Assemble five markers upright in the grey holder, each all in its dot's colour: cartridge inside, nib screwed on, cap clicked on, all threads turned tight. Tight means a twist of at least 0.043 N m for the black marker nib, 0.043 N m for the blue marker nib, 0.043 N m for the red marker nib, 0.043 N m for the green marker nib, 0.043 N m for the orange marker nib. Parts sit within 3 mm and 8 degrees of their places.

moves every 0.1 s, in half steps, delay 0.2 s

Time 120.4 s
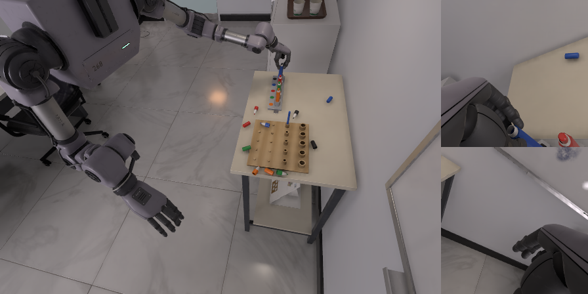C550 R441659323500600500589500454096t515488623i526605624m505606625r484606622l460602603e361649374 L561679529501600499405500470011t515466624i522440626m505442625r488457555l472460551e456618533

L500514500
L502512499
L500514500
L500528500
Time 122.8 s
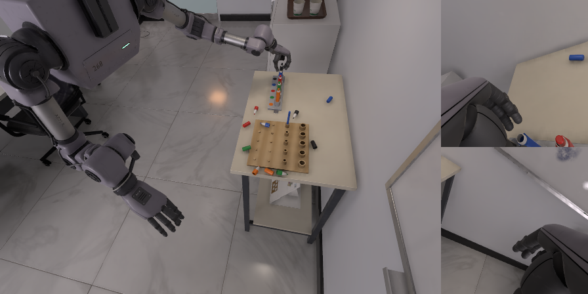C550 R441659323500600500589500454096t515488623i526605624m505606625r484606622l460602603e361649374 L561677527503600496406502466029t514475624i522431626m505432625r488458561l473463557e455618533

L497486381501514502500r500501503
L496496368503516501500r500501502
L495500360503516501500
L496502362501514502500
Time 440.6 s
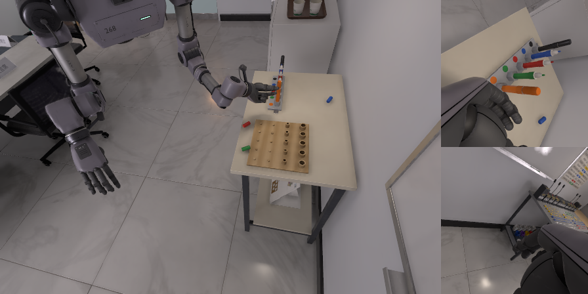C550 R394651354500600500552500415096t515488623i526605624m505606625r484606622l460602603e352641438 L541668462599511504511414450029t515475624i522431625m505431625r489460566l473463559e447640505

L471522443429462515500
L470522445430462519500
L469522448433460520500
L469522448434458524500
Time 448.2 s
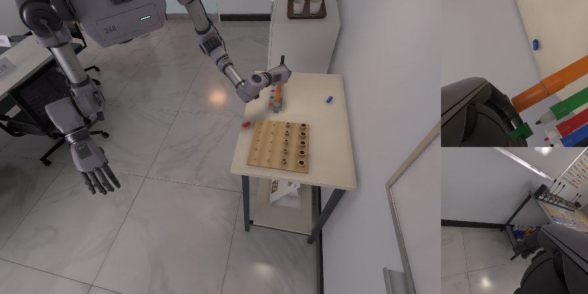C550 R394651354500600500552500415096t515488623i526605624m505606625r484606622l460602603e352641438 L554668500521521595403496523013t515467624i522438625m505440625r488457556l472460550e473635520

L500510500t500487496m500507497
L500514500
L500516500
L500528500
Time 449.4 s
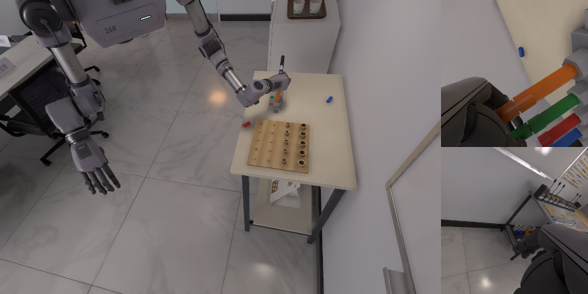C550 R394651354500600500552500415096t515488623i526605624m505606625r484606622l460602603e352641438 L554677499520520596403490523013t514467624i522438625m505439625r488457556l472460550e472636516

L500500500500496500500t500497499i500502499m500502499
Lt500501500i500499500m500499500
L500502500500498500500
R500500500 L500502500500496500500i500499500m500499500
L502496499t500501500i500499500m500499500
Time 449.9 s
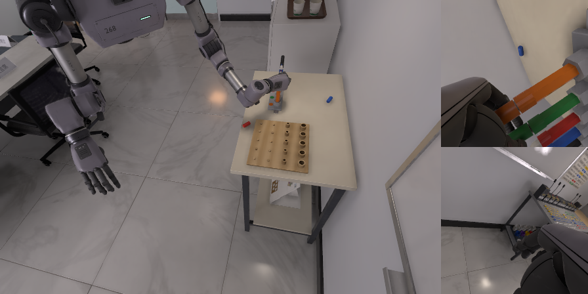C550 R394651353500600500552500415096t515488623i526605624m505606625r484606622l460602603e352641438 L554677499518520596403490521016t514468624i522437625m505438626r488457556l472460550e473637515

L502478499t500503500i500497500m500497500
L500458500t501508500i501493500m500493500r500501503l500501503
L495442498496500501500t501506500r500501505l500501504
L487434490491504506500i500497500m500496500r500501505l500501504
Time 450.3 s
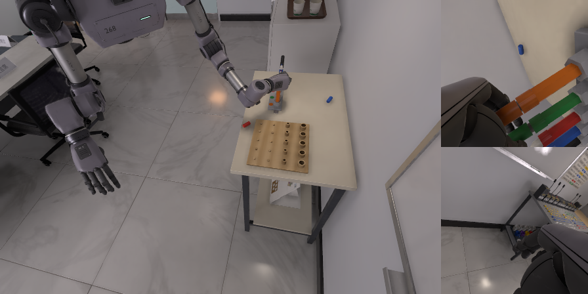C550 R394651353500600500552500415096t515488623i526605624m505606625r484606622l460602603e352641438 L554674499517520596402490519020t514470624i522435625m505436626r488457556l472460551e474636516

L468446474480512510500r500501505l500501505
L446466456470520516500r500501505l500501504
L425494439458526525500i500501500r500501504l500501504
L412516429447532529500r500501503
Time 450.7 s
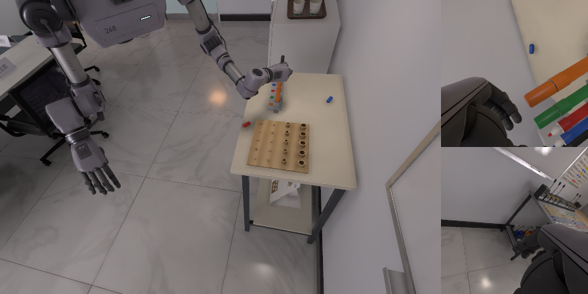C550 R394651354500600500552500415096t515488623i526605624m505606625r484606622l460602603e352641438 L552663497520528594404488524030t515475624i523430625m505431626r488458561l473461555e472635521

L409532426443534531500
L410542428441534531500
L412546429443534531500
L412550429443534531500
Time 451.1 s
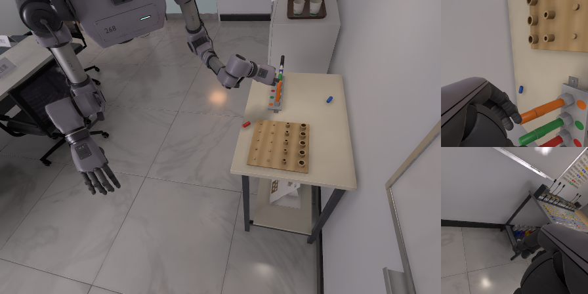C550 R394651354500600500552500415096t515488623i526605624m505606625r484606622l460602603e352641438 L532667480530567568417483553029t515475624i522431625m505431626r489460566l473462559e451634527

L415562432445532530500
L424574437449528529500
L443578453459522522500
L462580468472516515500
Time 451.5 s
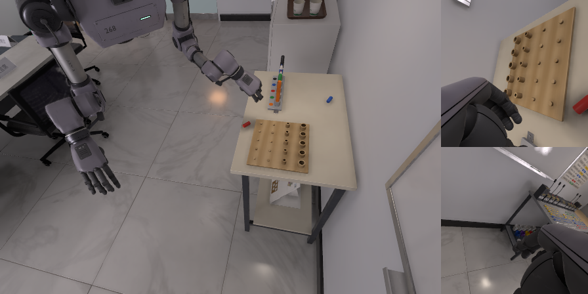C550 R394651353500600500552500415096t515488623i526605624m505606625r484606622l460602603e352641438 L516678466526590535433491574029t515475624i522431625m505431626r489460566l473462559e439630530

L479570485484508508500
L492552495493502505500
L497528499
L500510500
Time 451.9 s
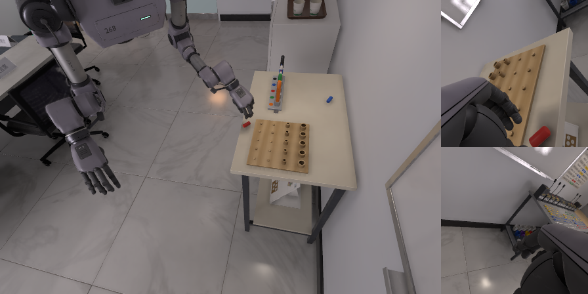C550 R394651353500600500552500415096t515488623i526605624m505606625r484606622l460602603e352641438 L507695457517598512443500582029t515475624i522431625m505431626r489460566l473462559e435629532

hold
L500502500
L502502499
L507512491
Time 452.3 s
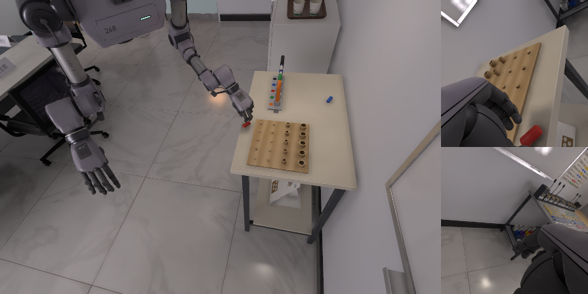C550 R394651353500600500552500415096t515488623i526605624m505606625r484606622l460602603e352641438 L507697457517598512443500582029t515475624i522431625m505431626r489460566l473462559e436629532

L511522485501498497500
L510532487
L507538495
L505538502
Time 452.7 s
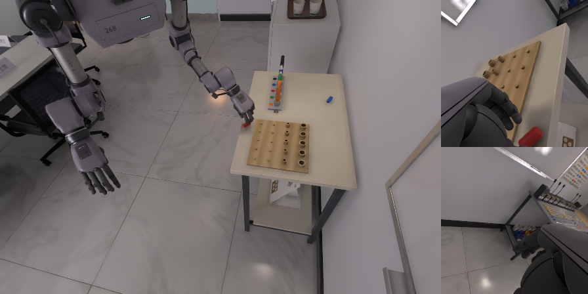C550 R394651353500600500552500415096t515488623i526605624m505606625r484606622l460602603e352641438 L509700455518598512442500582029t515475624i522431625m505431626r489460566l473462559e437631528

L503532503
L501518502
hold
hold
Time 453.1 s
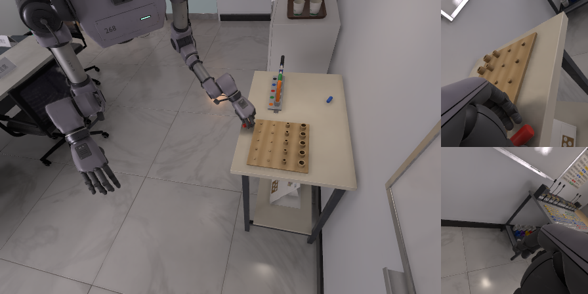C550 R394651354500600500552500415096t515488623i526605624m505606625r484606622l460602603e352641438 L509707455518598512442500582029t515475624i522431625m505431626r489460566l473462559e439632527

Lt500498500i500500501m500503500
Lt500495500i500503501m500506500
Lt500495500i500504501
Lt500495500i499506500m500506500
L499504503t500495500i499507500m500506500
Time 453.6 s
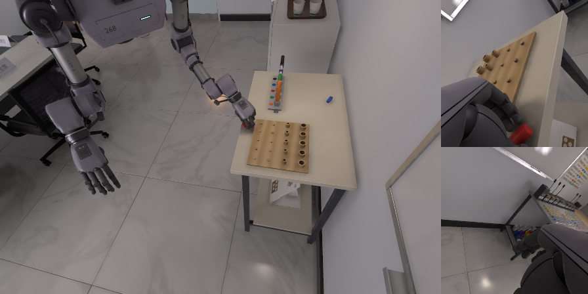C550 R394651353500600500552500415096t515488623i526605624m505606625r484606622l460602603e352641438 L510707455518598512442501582022t515472624i522433626m505436626r489460566l473462559e439632527

Lt500496500i499508499m500506499
Lt500500499i499507499m500501499
L497504503503500501500t500498499i500504499m500502499
Lt501492498i500504499m500504499r500500499
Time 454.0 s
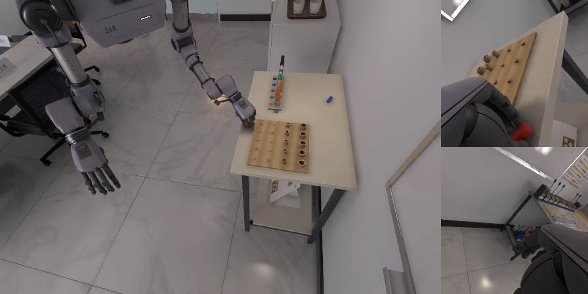C550 R394651353500600500552500415096t515488623i526605624m505606625r484606622l460602603e352641438 L510707455518598512442501582015t515470625i522439626m505440626r489460566l473462559e439632527

Lt501486497i500505498m500506498r500500497l500500498
L497500503t502482495i499507497m500508497
L498484505t502484495i499508497r500500497l500500497
L500466504506504498500r500500497
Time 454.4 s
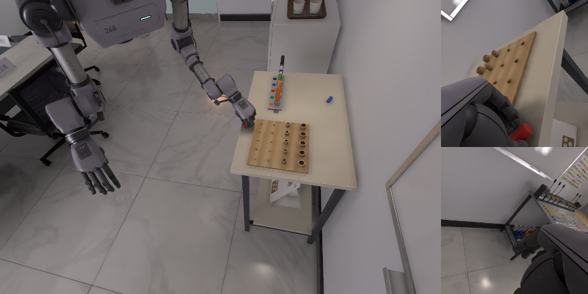C550 R394651353500600500552500415096t515488623i526605624m505606625r484606622l460602603e352641438 L510707455518598512442500582014t515469624i522440626m505440626r489460564l473462558e439632527

L510456513522518489500l500500498
L518458525540532482500t501487496i499507498m500507497r500500497l500500498
L525464535554542479500t501490497i500506498m500506497r500499497l500500498
L526470539560546477500t501489497l500499498
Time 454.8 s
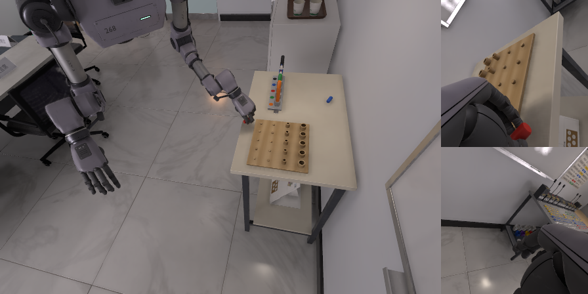C550 R394651353500600500552500415096t515488623i526605624m505606625r484606622l460602603e352641438 L512699459527593524452491587013t515468624i522440625m505440626r489460561l473462555e438631528

L528472543564550477500r500499497l500499498
L526474544564550482500t501487496i499507498m500507497l500499498
L526476546564550483500t501485496i499508498r500499498l500499498
L527478547564550483500t501487496i499507498
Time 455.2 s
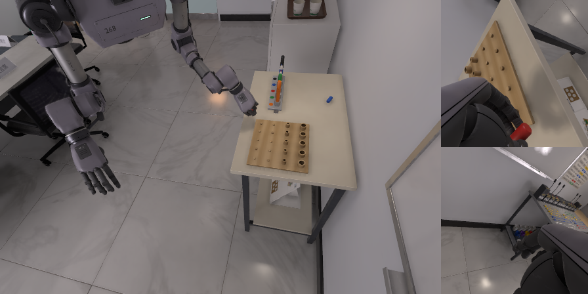C550 R394651353500600500552500415096t515488623i526605624m505606625r484606622l460602603e352641438 L518692468553571547480457588013t515468624i522440625m505441625r488459557l473461553e439632527

L528476549567550485500t501489497i500506498m500506498r500499499l500499499
L528476549568548488500
L528476549567548491500t501488497
L529476551568548493500
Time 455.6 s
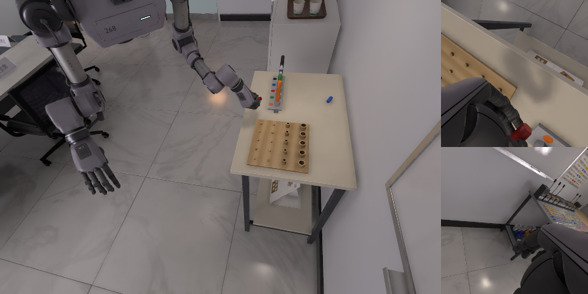C550 R394651354500600500552500415096t515488623i526605624m505606625r484606622l460602603e352641438 L525686479577540550501421561013t515468624i522440626m505440626r488458556l472460551e441632528

L529474553568546493500
L530472555571544494500
L532472554571542496500
L533472556573542499500
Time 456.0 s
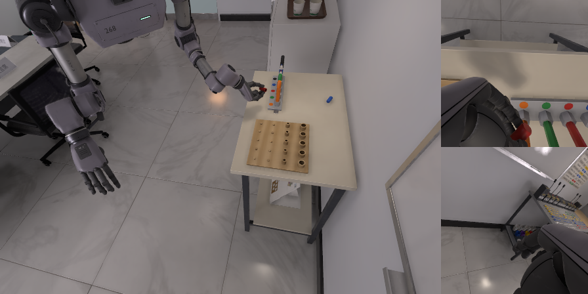C550 R394651353500600500552500415096t515488623i526605624m505606625r484606622l460602603e352641438 L532679489593514534510402514013t515468624i522440625m505440626r488457556l472460551e444630533

L532470554573540499500
L533470556573538499500
L533470556575536501500t501487496m500507497
L535468557576534502500
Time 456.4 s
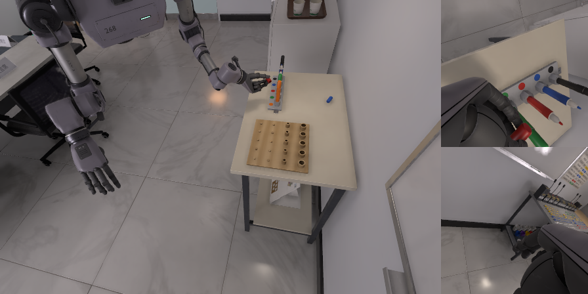C550 R394651354500600500552500415096t515488623i526605624m505606625r484606622l460602603e352641438 L538674498599503512507406466013t515468624i522440625m505440626r488457556l472460551e448626540

L534466555577532504500i499507498
L534466555577528504500t501488497i500506498
L534466555579526504500t502487496i499507498
L536464555579524504500t501488497i500506498
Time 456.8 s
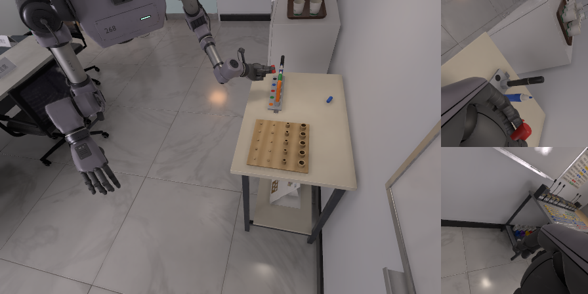C550 R394651354500600500552500415096t515488623i526605624m505606625r484606622l460602603e352641438 L545667509599505489494438422013t515468624i522440626m505440626r488457556l472460551e457619550

L532472548571520505500
L529482540561516502500t501487496i499507498
L517504526539510502500t501488496i500506498
L507520512520504501500
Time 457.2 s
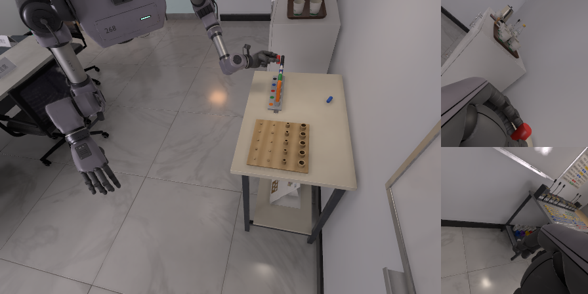C550 R394651354500600500552500415096t515488623i526605624m505606625r484606622l460602603e352641438 L553661520596519477479492403013t515468625i522440625m505441626r488457556l472460551e469607560

L501520502
Lt501489497m500506497
hold
hold
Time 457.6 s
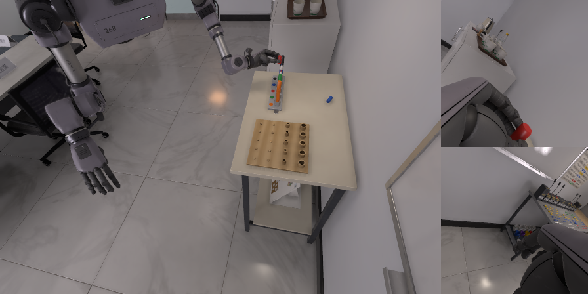C550 R394651353500600500552500415096t515488623i526605624m505606625r484606622l460602603e352641438 L554664522595521477477500403013t515468624i522440625m505441626r488457556l472460551e468608559

L503506486502498499500
L507514474504498500500
L511518468505498502500
L511518472505500502500
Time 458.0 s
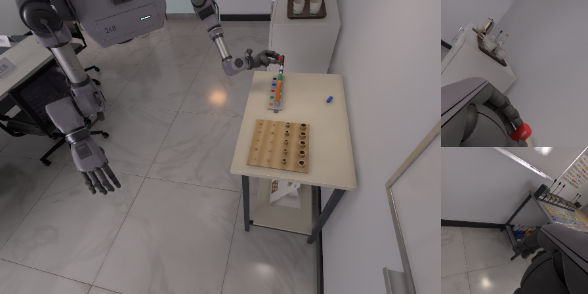C550 R394651354500600500552500415096t515488623i526605624m505606625r484606622l460602603e352641438 L555665519595521479478502403013t515469624i522440625m505441626r488457556l472460551e467612556

L506514483504500500500
L500512494503500501500
L500514500
L501516502
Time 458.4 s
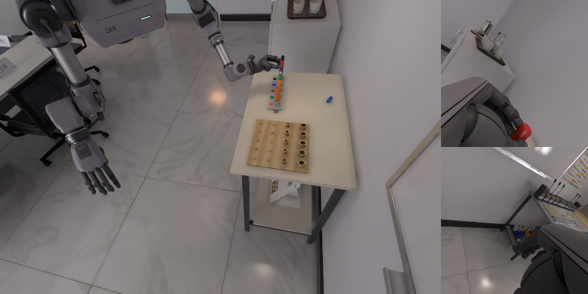C550 R394651353500600500552500415096t515488623i526605624m505606625r484606622l460602603e352641438 L556668516595523480478504403013t515469624i522440625m505441626r488457556l472460551e466617552

L500528500
L499536498
L499530498
L500516500
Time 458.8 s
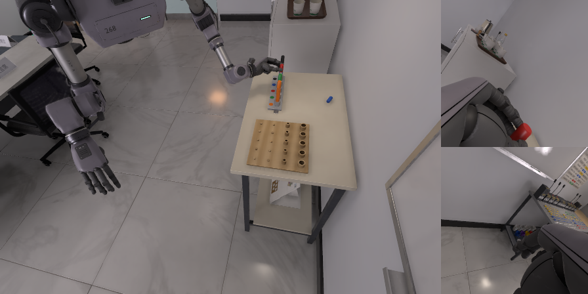C550 R394651353500600500552500415096t515488623i526605624m505606625r484606622l460602603e352641438 L556674516595523480478504403013t515469624i522440625m505441626r488457556l472460551e465620549

hold
hold
hold
L500502500t501491498i500504499m500504498
L500502500500498500500t500497500i500501500m500502500
